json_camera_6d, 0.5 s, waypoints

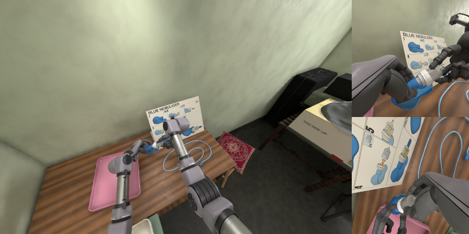R -97 165 748, -88 40 27, 46 54 70, 27, tips 13 25 124, 22 66 125, 5 69 125, -12 43 56, -28 40 51. L -166 194 762, 65 27 71, 16 86 -48, 22, tips 15 -29 123, 22 -65 125, 5 -66 125, -11 -40 59, -27 -38 55. Base. Head -13 44. Camera 787, 0 -72 -70
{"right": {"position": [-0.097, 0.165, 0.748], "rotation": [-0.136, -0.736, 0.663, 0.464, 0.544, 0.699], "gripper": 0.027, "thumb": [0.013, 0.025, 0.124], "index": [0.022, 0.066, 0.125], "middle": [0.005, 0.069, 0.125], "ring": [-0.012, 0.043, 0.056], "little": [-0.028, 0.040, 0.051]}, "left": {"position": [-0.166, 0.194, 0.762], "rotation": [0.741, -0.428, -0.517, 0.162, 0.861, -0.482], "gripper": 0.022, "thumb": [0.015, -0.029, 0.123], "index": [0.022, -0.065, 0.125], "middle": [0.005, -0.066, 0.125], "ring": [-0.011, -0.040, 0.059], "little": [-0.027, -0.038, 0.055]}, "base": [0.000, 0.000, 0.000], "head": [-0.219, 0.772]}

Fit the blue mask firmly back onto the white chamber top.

{"right": {"position": [-0.097, 0.165, 0.748], "rotation": [-0.136, -0.736, 0.664, 0.462, 0.546, 0.700], "gripper": 0.012, "thumb": [0.020, 0.068, 0.104], "index": [0.020, 0.044, 0.117], "middle": [0.005, 0.047, 0.116], "ring": [-0.012, 0.043, 0.056], "little": [-0.027, 0.040, 0.051]}, "left": {"position": [-0.166, 0.193, 0.760], "rotation": [0.826, -0.358, -0.435, 0.123, 0.868, -0.480], "gripper": 0.007, "thumb": [0.018, -0.057, 0.112], "index": [0.021, -0.047, 0.119], "middle": [0.005, -0.051, 0.119], "ring": [-0.012, -0.042, 0.056], "little": [-0.027, -0.039, 0.051]}, "base": [0.000, 0.000, 0.000], "head": [-0.217, 0.773]}
